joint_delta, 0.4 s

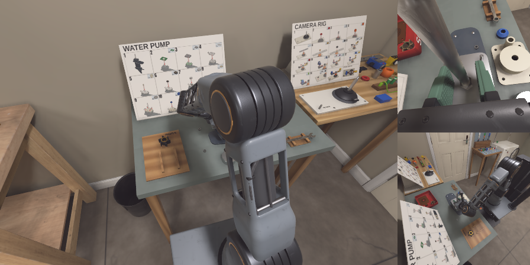R joints -8 22 112 -63 75 -48, 476 -101 103, 1 -86 -50, -100 -1 0, 36. Torso joints 424. Base. Head -14 49. Camera 16 146 590, 64 -16 -75, -25 -97 0

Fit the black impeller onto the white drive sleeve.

R398477498526535491526
